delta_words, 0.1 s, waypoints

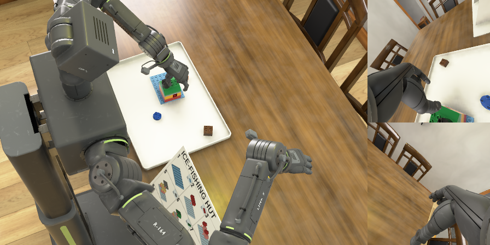R 300 1181 523, 0 100 0, 93 0 36, 81, tips 13 -10 103, 18 89 104, 3 90 105, -11 90 102, -24 88 86. L 28 1485 964, 0 100 1, -93 0 37, 28, tips 13 -11 104, 13 -67 105, 6 -36 60, -8 -35 51, -18 -33 46. Base. Camera 2377, 3 88 48, 100 -3 0

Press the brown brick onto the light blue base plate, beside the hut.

R right 1 down 1 L right 53 near 49 ccw 8 close 1t500501500i501501500m499500502r500501504l501500504 B500500500
